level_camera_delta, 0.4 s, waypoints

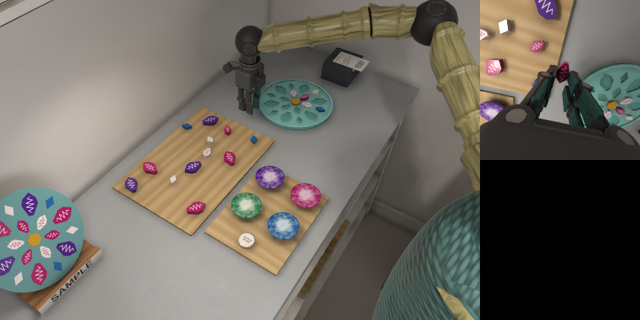R 30 920 1085, 0 100 -1, 59 0 81, 22. Base. Camera 1823, 0 74 68, 100 0 0

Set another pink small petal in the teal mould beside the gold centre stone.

R619506541500557499478 B500500500
